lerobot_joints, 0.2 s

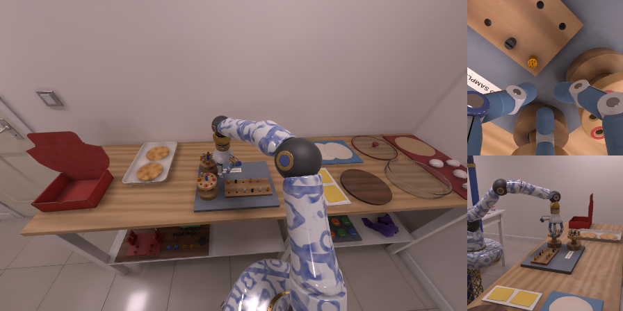R joints -10 41 35 74 -24 71 -67, 529 287 125, 1 1 -100, -40 92 0, 19, tips 0 -18 146, 15 9 146, -15 9 146. Torso joints 513. Base. Camera 23 164 685, 74 11 -66, 15 -99 0
{"j1.pos": -10.4, "j2.pos": 41.3, "j3.pos": 35.4, "j4.pos": 74.4, "j5.pos": -23.7, "j6.pos": 71.0, "j7.pos": -67.4, "grip.pos": 14, "thumb_x.pos": 0.0, "thumb_y.pos": -17.6, "thumb_z.pos": 146.2, "index_x.pos": 15.3, "index_y.pos": 9.0, "index_z.pos": 146.5, "middle_x.pos": -15.4, "middle_y.pos": 8.7, "middle_z.pos": 146.4, "t1.pos": 513.1, "forward.pos": 0.0, "left.pos": 0.0, "turn_left.pos": 0.0}

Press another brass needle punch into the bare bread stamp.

{"j1.pos": -8.4, "j2.pos": 41.7, "j3.pos": 37.0, "j4.pos": 76.1, "j5.pos": -25.5, "j6.pos": 69.5, "j7.pos": -76.2, "grip.pos": 14, "thumb_x.pos": 0.0, "thumb_y.pos": -17.1, "thumb_z.pos": 146.0, "index_x.pos": 14.9, "index_y.pos": 8.6, "index_z.pos": 146.4, "middle_x.pos": -15.1, "middle_y.pos": 8.9, "middle_z.pos": 146.5, "t1.pos": 513.1, "forward.pos": -0.1, "left.pos": -0.1, "turn_left.pos": 0.0}
